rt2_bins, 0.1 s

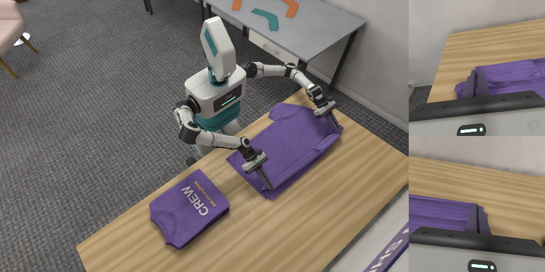R 622 -130 842, 82 1 -58, 0 -100 -1, 4. L 624 409 841, 81 0 -59, 0 -100 0, 7. Base. Camera 923 -647 2097, -50 29 -82, 61 79 -8

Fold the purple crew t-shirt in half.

0 128 128 128 128 128 128 252 128 128 128 128 128 128 242 128 128 128
